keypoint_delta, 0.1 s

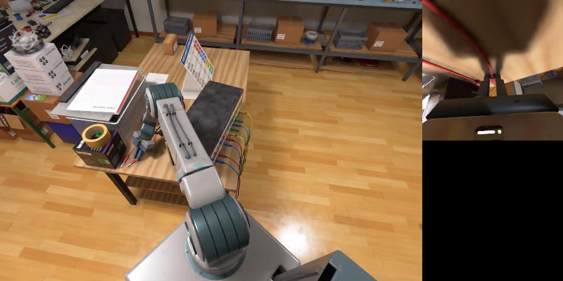R -365 857 566, -43 79 -43, 72 1 -70, 13. Base. Head -44 52. Camera 1614, 0 79 62, 100 0 0

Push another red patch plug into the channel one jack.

R500500500509501491491500508 B500500500
